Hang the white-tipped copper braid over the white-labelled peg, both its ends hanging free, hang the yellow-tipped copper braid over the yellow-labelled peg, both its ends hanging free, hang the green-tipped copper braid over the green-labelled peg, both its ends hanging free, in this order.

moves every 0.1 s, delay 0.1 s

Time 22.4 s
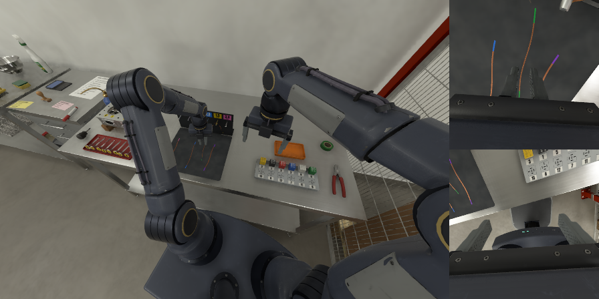C553 R528603329500600500591500459110e558536257 L467669381500600500599500489018e447554328

L499511498500513500500
L500505498500507500500
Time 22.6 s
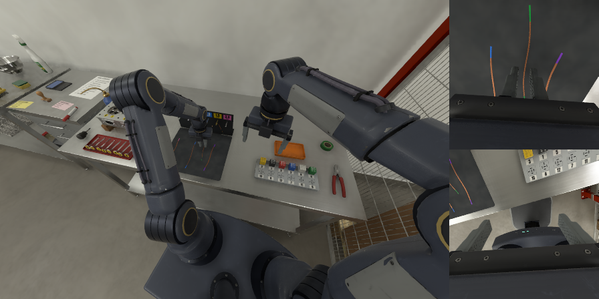C553 R528603329500600500591500459110e558536257 L467671380500600500598500481018e447555330

hold
L501499499
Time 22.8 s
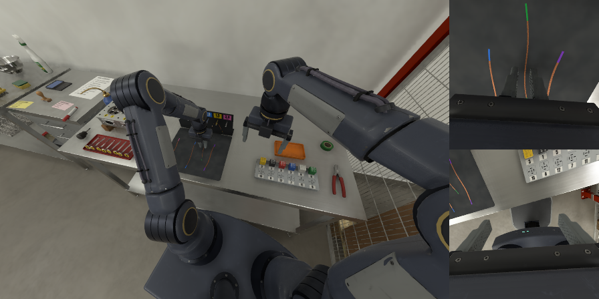C553 R528602329500600500591500459110e558536257 L467671380500600500598500480018e447556330

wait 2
L500500499
L501503500
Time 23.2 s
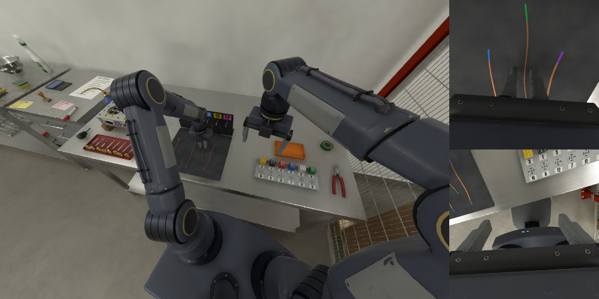C553 R528602329500600500591500459110e557536257 L467671381500600500598500480018e447556330

L501504500
L501504500
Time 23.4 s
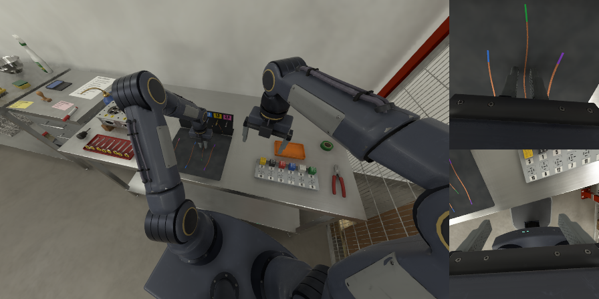C553 R528603329500600500591500459110e557536257 L467672381500600500598500480018e447556331

L501504500
L501503499
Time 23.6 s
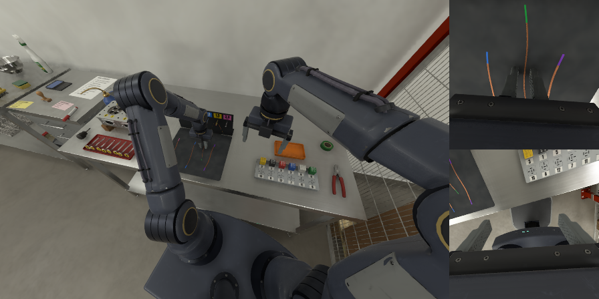C553 R528603329500600500591500459110e557536257 L467674381500600500598500480018e447557331

L501502499
L501503499
